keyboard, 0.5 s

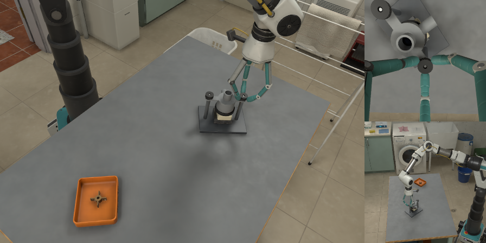R 222 585 608, 0 100 0, 91 0 42, 22, tips 0 -17 199, 16 8 200, -15 8 200. Base. Camera 706, 5 76 65, 100 -7 0

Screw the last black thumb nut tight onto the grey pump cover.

> r7 q43 z6 thumb 0 -4 0 index 3 1 0 middle -3 3 1
